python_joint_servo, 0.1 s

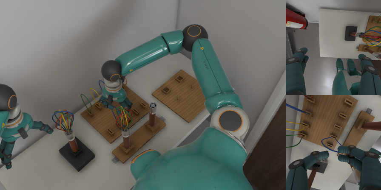R joints 104 59 -89 106 -81 76 42, 449 -141 153, 1 1 -100, -90 -43 -1, 19, tips 0 -18 130, 12 18 131, -12 18 131. L joints 113 71 -71 102 -67 102 -31, 430 209 352, 2 1 -100, 0 -100 -1, 126, tips 0 75 145, 12 -74 147, -12 -74 147. Torso joints 472. Base. Camera -105 275 1155, 42 -43 -80, -72 -70 0
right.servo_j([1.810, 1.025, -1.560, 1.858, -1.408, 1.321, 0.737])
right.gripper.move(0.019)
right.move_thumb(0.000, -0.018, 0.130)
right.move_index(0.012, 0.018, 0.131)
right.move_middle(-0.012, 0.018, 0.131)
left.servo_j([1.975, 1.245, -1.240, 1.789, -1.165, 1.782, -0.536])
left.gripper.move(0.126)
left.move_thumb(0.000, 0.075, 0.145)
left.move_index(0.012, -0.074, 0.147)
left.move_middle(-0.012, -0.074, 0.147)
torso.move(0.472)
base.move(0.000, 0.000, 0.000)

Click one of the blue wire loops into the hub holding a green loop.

right.gripper.move(0.011)
right.move_thumb(0.000, -0.015, 0.130)
right.move_index(0.012, 0.013, 0.131)
right.move_middle(-0.012, 0.013, 0.131)
